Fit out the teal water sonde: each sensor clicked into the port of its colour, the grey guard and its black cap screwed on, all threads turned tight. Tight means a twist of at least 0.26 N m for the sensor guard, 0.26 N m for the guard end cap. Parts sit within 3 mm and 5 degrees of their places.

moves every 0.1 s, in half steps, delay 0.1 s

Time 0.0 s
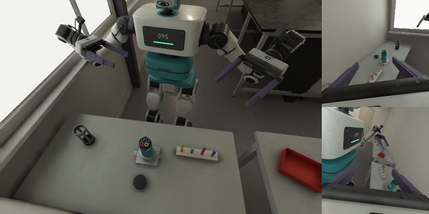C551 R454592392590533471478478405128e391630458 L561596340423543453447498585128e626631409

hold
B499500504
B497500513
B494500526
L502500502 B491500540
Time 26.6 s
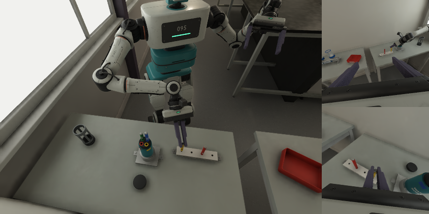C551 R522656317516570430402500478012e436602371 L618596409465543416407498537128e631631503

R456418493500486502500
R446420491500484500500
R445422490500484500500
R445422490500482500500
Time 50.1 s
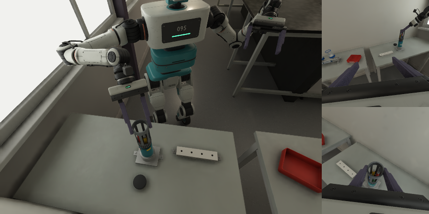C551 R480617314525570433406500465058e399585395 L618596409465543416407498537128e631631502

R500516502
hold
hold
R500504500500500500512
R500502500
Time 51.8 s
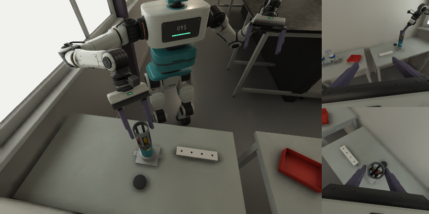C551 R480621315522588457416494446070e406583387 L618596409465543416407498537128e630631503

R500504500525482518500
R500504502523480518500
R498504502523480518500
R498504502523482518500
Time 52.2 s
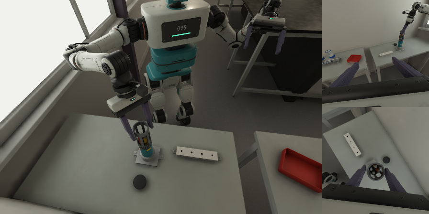C551 R480622315515596476426495433070e415580379 L618596409465543416407498537128e630631503

R498502502523482518500
R498500504521482517500
R498500502519484515500
R500500500513490511500
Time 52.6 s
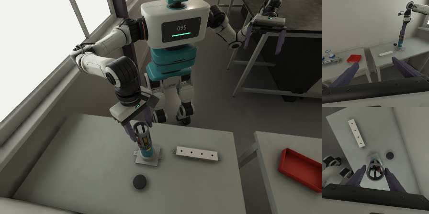C551 R480622316504600495436499423070e426577373 L618596409465543416407498537128e630631503

R500502500508494507500
hold
hold
hold
R498500500
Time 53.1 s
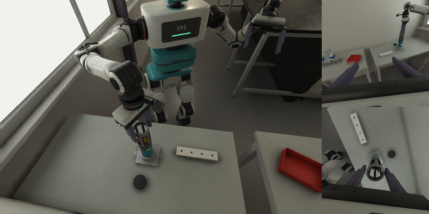C551 R480623316500600500439500420070e432576370 L618596409465543416407498537128e630631503

R496500502500496500500
R498500502500482500500
R500500502500462500500
R500500500500438500500
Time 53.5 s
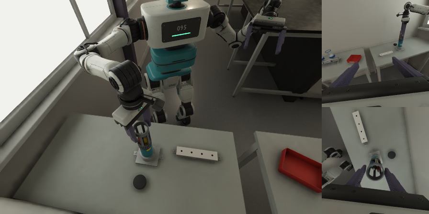C551 R479623316500600500447500415070e432576370 L618596409465543416407498537128e630631503

R500500500500420500500
R500500500500412500500
R500500500500412500500
R500500500500412500500
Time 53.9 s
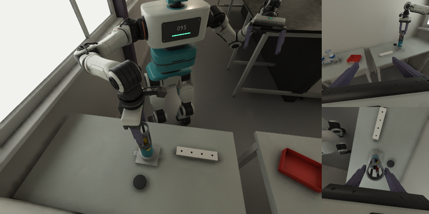C551 R479623316500600500504500400070e432576370 L618596409465543416407498537128e630631503

R500500500500410500500
R500500500500410500500
R500500500500414500500
R500500500500430500500
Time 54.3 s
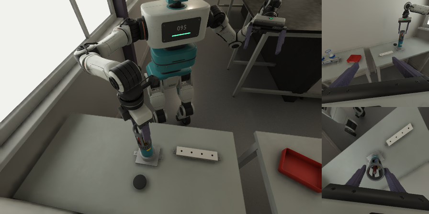C551 R479623316500600500565500424070e432576370 L618596409465543416407498537128e630631503

R500500500500454500484
R500500500500494500500
R500500500500536500500
R500500500500570500500
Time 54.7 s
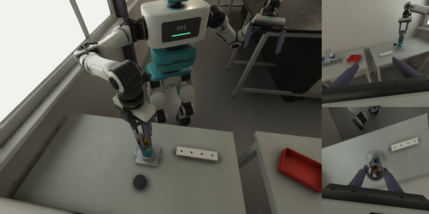C551 R480623316500600500580500439058e431576370 L618596409465543416407498537128e630631503

R498500500500592500500e500494500
R498500500500602500500
R498500500500604500496
R498500500502604500500
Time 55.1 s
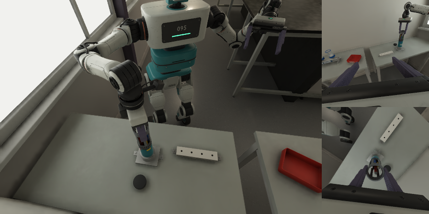C551 R480623316500600500523500403058e431576371 L618596409465543416407498537128e631631503

R498500500502604500500
R498500500500604500500
R498500500500602500500
R498500500500602500500
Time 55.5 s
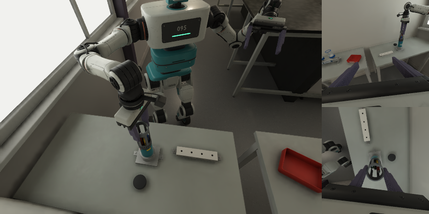C551 R480623316500600500448500415058e431576371 L618596409465543416407498537128e631631503

R498500500500604500500
R498500500500604500500
R498500500500604500500
R498500500500604500500
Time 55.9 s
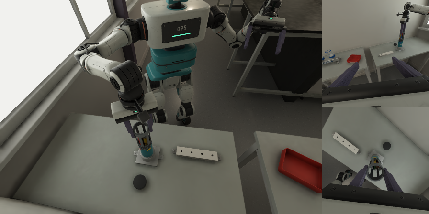C551 R480623316500600500403500475058e432576370 L618596409465543416407498537128e631631503

R498500500500602500500
R498500500500602500500e498494502
R498500500500604500500
R498500500500604500500
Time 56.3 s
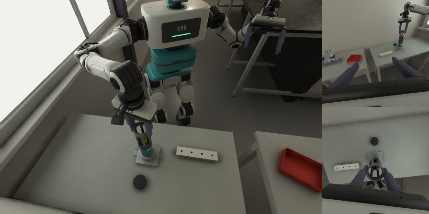C551 R480623316500600500414500550058e432576370 L618596409465543416407498537128e631631503

R498500500500604500500
R498500500500604500500
R498500500500602500500
R498500500500602500500
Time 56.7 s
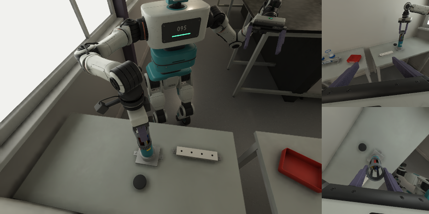C551 R480623316500600500474500597058e432576370 L618596409465543416407498537128e631631503

R498500500500600500511
R498500500500582500500
R498500500500558500500
R500500500500532500500
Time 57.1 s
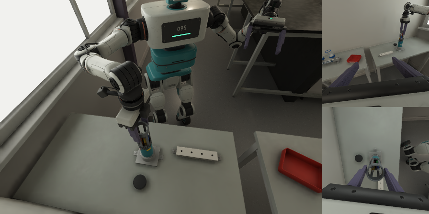C551 R479623316500600500539500592069e432576370 L618596409465543416407498537128e631631502

hold
hold
R500500500
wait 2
R500500500500478500500
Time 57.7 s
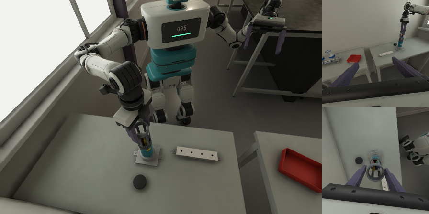C551 R479623316500600500547500588069e432576370 L618596409465543416407498537128e631631503

R500500500500452500500
R500500500500424500500
R500500500500402500500
R500500500500394500500
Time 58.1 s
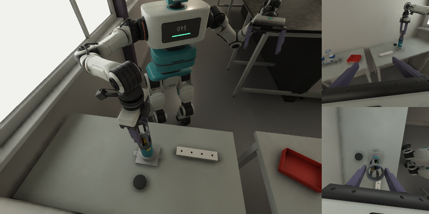C551 R479623316500600500515500599069e432576370 L618596409465543416407498537128e631631503

R500500500500392500500
R500500500500392500500
R500500500500392498500
R500500500500392498500
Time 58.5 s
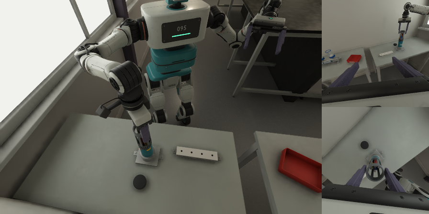C551 R479623316500600500439500579069e432576370 L618596409465543416407498537128e631631503

R500500500500392500500
R500500500500392500500
R500500500500392500500
R500500500500392500500
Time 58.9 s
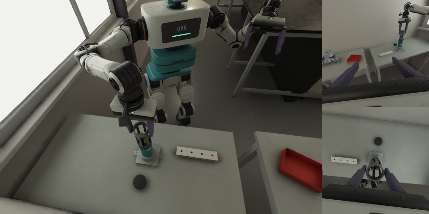C551 R479623316500600500401500510069e432577370 L618596409465543416407498537128e631631503

R500500500500392500500
R500500500500392500500
R500500500500392498500
R500500500500392498500e496492502
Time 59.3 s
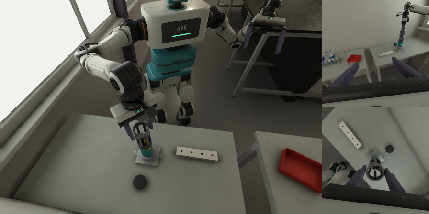C551 R479623316500600500424500435069e432577370 L618596409465543416407498537128e631631503

R500500500500392500500
R500500500500392500500
R500500500500392500500
R500500500500394500500
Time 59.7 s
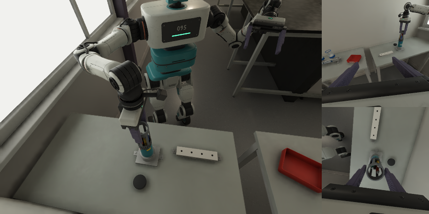C551 R479623316500600500495500400069e431576371 L618596409465543416407498537128e630631503

R500500500500394500500
R500500500500392500500
R500500500500392500500
R500500500500392500500
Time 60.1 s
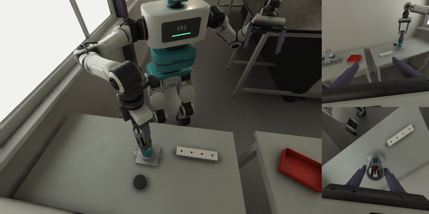C551 R479623316500600500569500428069e431576371 L618596409465543416407498537128e630631503

R500500500500392500500
R500500500500392500500
R500500500500396500500
R500500500500414500500
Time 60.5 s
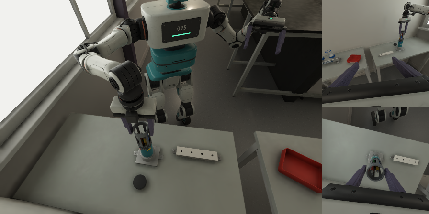C551 R479623316500600500600500490069e431576371 L618596409465543416407498537128e630631503

R500500500500442500485
R500500500500490500500
R500500500500536500500
R498500500500574500500
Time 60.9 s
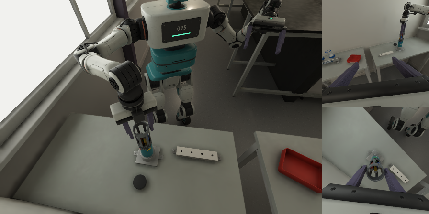C551 R479623316500600500592500540059e431576371 L618596409465543416407498537128e630631503

R498500500500598502500
R498500500500606502500
R498500500500608500500
R498500500500608500500
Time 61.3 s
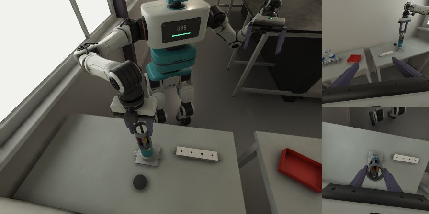C551 R480623316500600500597500476058e431576371 L618596409465543416407498537128e630631503

R498500500500608500500
R498500500500608500500e500494500
R498500500500608500500
R498500500500608500500
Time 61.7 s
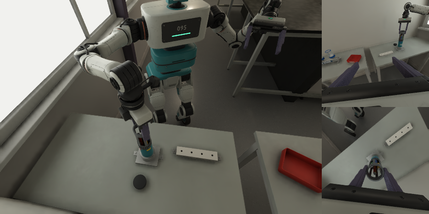C551 R480623316500600500549500413058e431576371 L618596409465543416407498537128e630631503

R498500500500608500500
R496500500500608500500
R496500500500608500500
R498500500500608500500
